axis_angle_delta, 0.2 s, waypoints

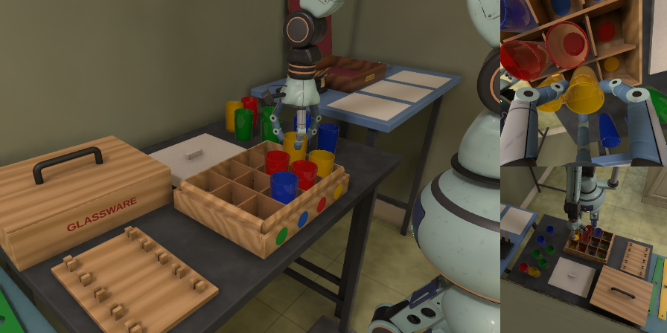R 371 -33 123, 0 0 -100, 49 -87 0, 51, tips 0 -32 146, 29 17 146, -30 17 146. Base. Camera 91 768 482, 40 -79 -46, -89 -46 3

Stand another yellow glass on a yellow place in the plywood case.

position: 0.0 0.0 -2.0; rotation: 0.01 -1.00 -0.01 0.1; gripper: 3.7; thumb: 0.0 1.7 -0.6; index: -2.2 -1.3 -0.9; middle: 2.2 -1.3 -0.9
base: 0.0 0.0 0.0
